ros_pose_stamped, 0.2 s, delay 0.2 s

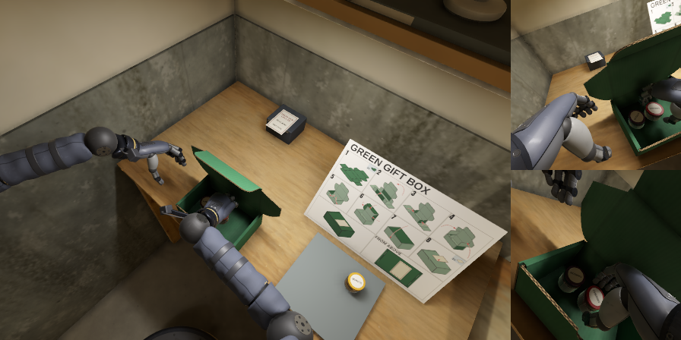R 562 29 898, 14 0 -99, 99 2 14, 57, tips 15 11 124, 21 83 126, 4 83 125, -13 83 122, -27 85 110. L 587 198 994, -8 -34 -94, -97 24 0, 73, tips 15 -3 124, 21 -91 126, 4 -91 125, -13 -91 122, -27 -92 108. Base. Camera 242 -206 1714, 53 20 -83, 40 -92 3
right_pose: {position: {x: 0.5620, y: 0.0288, z: 0.8980}, orientation: {x: 0.698, y: 0.713, z: 0.050, w: 0.051}}
right_gripper: {position: 0.0567}
right_thumb: {thumb_x: 0.0151, thumb_y: 0.0109, thumb_z: 0.1241}
right_index: {index_x: 0.0215, index_y: 0.0826, index_z: 0.1257}
right_middle: {middle_x: 0.0038, middle_y: 0.0826, middle_z: 0.1255}
right_ring: {ring_x: -0.0130, ring_y: 0.0833, ring_z: 0.1219}
right_little: {little_x: -0.0275, little_y: 0.0854, little_z: 0.1095}
left_pose: {position: {x: 0.5869, y: 0.1984, z: 0.9942}, orientation: {x: 0.607, y: -0.775, z: 0.110, w: 0.138}}
left_gripper: {position: 0.0730}
left_thumb: {thumb_x: 0.0149, thumb_y: -0.0028, thumb_z: 0.1243}
left_index: {index_x: 0.0210, index_y: -0.0907, index_z: 0.1256}
left_middle: {middle_x: 0.0036, middle_y: -0.0909, middle_z: 0.1252}
left_ring: {ring_x: -0.0127, ring_y: -0.0913, ring_z: 0.1217}
left_little: {little_x: -0.0274, little_y: -0.0922, little_z: 0.1081}
base: {forward: 0.0000, left: 0.0000, turn_left: 0.000}

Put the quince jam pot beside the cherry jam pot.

right_pose: {position: {x: 0.5504, y: -0.0026, z: 0.9726}, orientation: {x: 0.716, y: 0.694, z: 0.049, w: 0.052}}
right_gripper: {position: 0.0637}
right_thumb: {thumb_x: 0.0149, thumb_y: 0.0074, thumb_z: 0.1241}
right_index: {index_x: 0.0215, index_y: 0.0862, index_z: 0.1257}
right_middle: {middle_x: 0.0038, middle_y: 0.0863, middle_z: 0.1255}
right_ring: {ring_x: -0.0130, ring_y: 0.0858, ring_z: 0.1219}
right_little: {little_x: -0.0274, little_y: 0.0877, little_z: 0.1095}
left_pose: {position: {x: 0.5868, y: 0.1983, z: 0.9943}, orientation: {x: 0.607, y: -0.775, z: 0.110, w: 0.138}}
left_gripper: {position: 0.0734}
left_thumb: {thumb_x: 0.0149, thumb_y: -0.0032, thumb_z: 0.1243}
left_index: {index_x: 0.0209, index_y: -0.0911, index_z: 0.1256}
left_middle: {middle_x: 0.0037, middle_y: -0.0904, middle_z: 0.1252}
left_ring: {ring_x: -0.0128, ring_y: -0.0915, ring_z: 0.1217}
left_little: {little_x: -0.0276, little_y: -0.0928, little_z: 0.1082}
